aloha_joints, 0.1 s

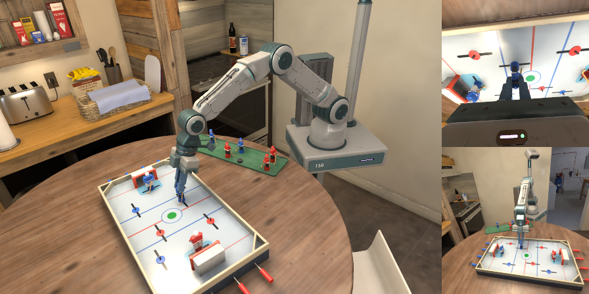R joints 66 42 3 75 -1 42 -2, 363 -620 1061, 17 -31 -93, 88 48 0, 13. Torso joints 587. Base. Camera 1148 -494 1677, -85 3 -52, 8 99 -8
[1.158, 0.736, 0.058, 1.305, -0.024, 0.740, -0.039, 0.12, 0.587, 0.000, 0.000, 0.000]

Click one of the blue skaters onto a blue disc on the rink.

[1.154, 0.743, 0.057, 1.298, -0.026, 0.742, -0.036, 0.00, 0.588, 0.000, 0.000, 0.001]
